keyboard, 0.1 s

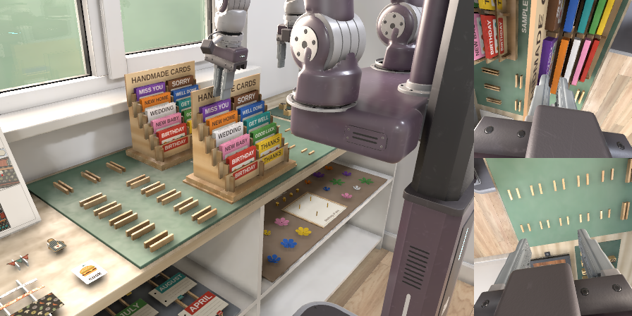R 175 269 1298, -1 100 0, -76 0 65, 70. L -36 277 1002, -12 99 10, 75 16 -64, 14. Base. Camera 1289, 0 42 91, 100 -1 0

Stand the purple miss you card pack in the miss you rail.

L> a8 r2 s12 k1 l1
